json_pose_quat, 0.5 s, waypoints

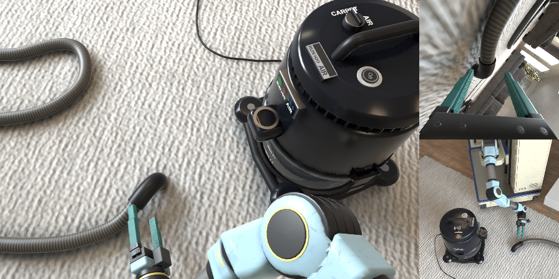R 755 8 77, 90 -26 -34, 42 38 82, 64. Camera 527 9 896, 35 -25 -90, -51 -86 4
{"arm": {"position": [0.755, 0.008, 0.077], "rotation": [0.531, 0.511, 0.640, 0.217], "gripper": 0.064}}

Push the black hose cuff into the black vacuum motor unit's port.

{"arm": {"position": [0.799, 0.000, 0.058], "rotation": [0.532, 0.511, 0.640, 0.217], "gripper": 0.060}}
